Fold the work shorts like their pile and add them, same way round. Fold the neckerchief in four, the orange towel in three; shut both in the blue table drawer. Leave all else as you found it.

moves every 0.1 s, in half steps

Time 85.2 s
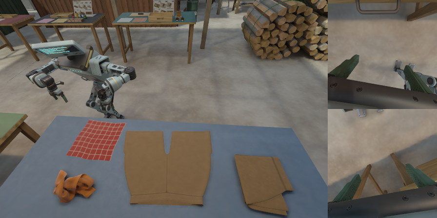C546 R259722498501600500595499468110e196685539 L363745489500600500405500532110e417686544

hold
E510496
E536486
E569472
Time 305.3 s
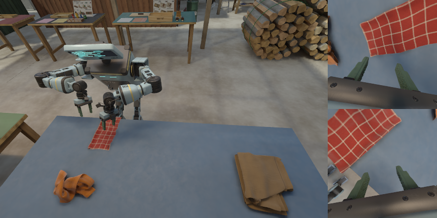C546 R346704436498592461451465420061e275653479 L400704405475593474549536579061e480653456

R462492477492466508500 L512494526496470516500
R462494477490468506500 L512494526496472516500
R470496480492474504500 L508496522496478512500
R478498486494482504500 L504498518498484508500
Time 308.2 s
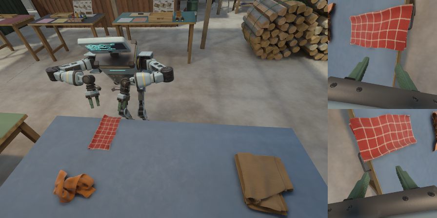C546 R357707459511583445485447417067e277658506 L411708450472583453516553583067e501656489

R532532513482486500500 L471536547482492510500
R532538511482484498500e502518494 L469540539482492510500e474526479
R532546511480486498500e512534488 L465548527482492510500e465534475
R530550507480490500500 L464552515480494508500e459546473
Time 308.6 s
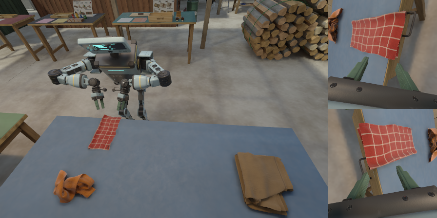C546 R364716461518574435493435424067e279664504 L404718457470574440508565576067e496662485

R526556505482494500500 L466556507482498506500e456554477
R522560502482498500503 L470558505482500504503e458556481
R520562500482500502500 L476560503482500504500e466556485
R518560494482500502500 L482558498482500504500e472554491
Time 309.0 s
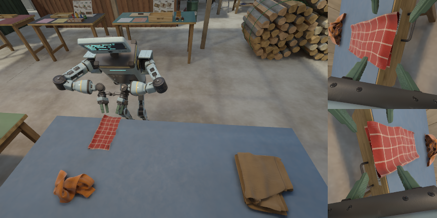C546 R369729461518565426494426433070e284676500 L398732458470565430506574567070e488674481

R509552474488500500500 L489550476
R499538456496500500500 L493536456496500500500
R495520454 L495520454
R497506464 L497506464
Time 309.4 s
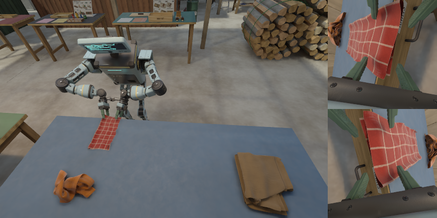C546 R369736452518562424494424436070e286682500 L397738450470562428505577564070e485680481

R498500480 L498498480
L500498492
hold
hold
R500498502 L500498502
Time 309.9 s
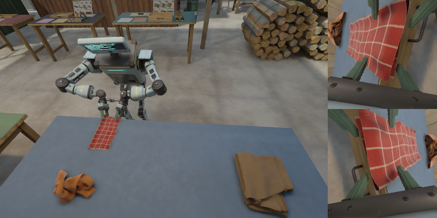C546 R369736451518563424494424436070e286681500 L397738448470562428505577564070e486679481

R500496504500500500490 L500496506500500500490
R500494506 L500496508
R500494506498500500486 L500498506500500500488
R500496504 L502498506
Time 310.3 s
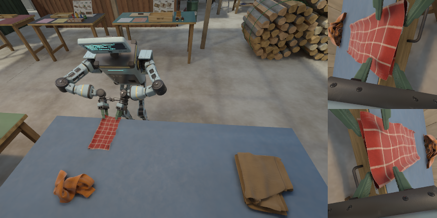C546 R369735452518562424494423436050e285681500 L397737450470562428505577564050e486679481

R500498506500500502490 L502498506500500500490
R500496506 L500496506
R500496506500500500490 L500496506500500500490
R500496506 L500496506
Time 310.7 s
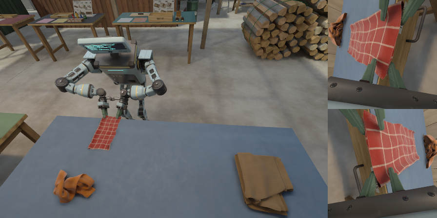C546 R369734453518562424495423436030e285681500 L397737451470562428505577564030e486679481

R500496506500500500490 L502498506500500500490
R500496506 L500498506
R500496506500500500490e502492498 L500498506500500500490
R502496506 L500498506
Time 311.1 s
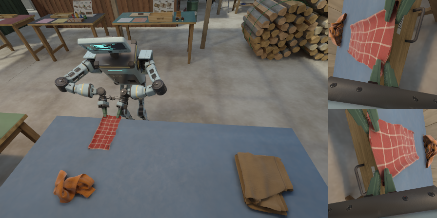C546 R369733454518562424495423436010e285680500 L397736452469562428505577564010e486679481

R502496506 L502498506
Le498492498
hold
hold
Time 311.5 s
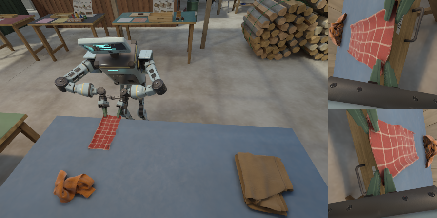C546 R369733455518562424495423436010e285680499 L397736453470562428505577564010e486678480

R500498500500500500495 L500498500500500500495
R500500500500500500495 L500498500500500500495
L500500500500500500495
hold
